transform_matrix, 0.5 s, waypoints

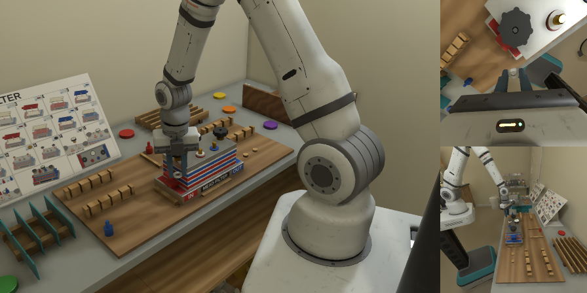R 459 -166 132, 0 0 -100, -85 -53 0, 23. Base. Camera 55 580 703, 31 -81 -50, -93 -36 1
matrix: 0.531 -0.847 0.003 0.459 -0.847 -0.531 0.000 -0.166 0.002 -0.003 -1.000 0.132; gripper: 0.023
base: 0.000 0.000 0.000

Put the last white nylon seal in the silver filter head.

matrix: 0.312 -0.950 -0.004 0.417 -0.950 -0.312 0.004 -0.264 -0.005 0.002 -1.000 0.174; gripper: 0.000
